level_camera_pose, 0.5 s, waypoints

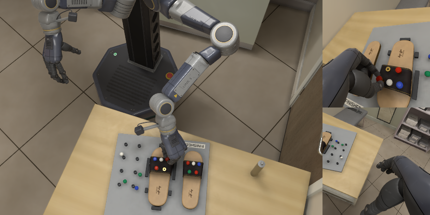R -336 1095 666, 34 94 -4, -33 8 -94, 96, tips 15 -12 123, 21 106 124, 4 106 125, -13 107 122, -28 104 102. L -3 1296 390, -15 98 -9, -54 0 84, 3, tips 15 -34 124, 16 -58 125, 6 -45 63, -10 -42 56, -22 -41 51. Camera 1382, -2 91 42, 100 2 0
R416774416534594496467508406096t500500500i500500500m500500500r500500500l500500500 L499824347485598491446500584003t500500500i500500500m500500500r500500500l500500500

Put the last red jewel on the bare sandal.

L500825347485598491446500584000t501486495i502514495
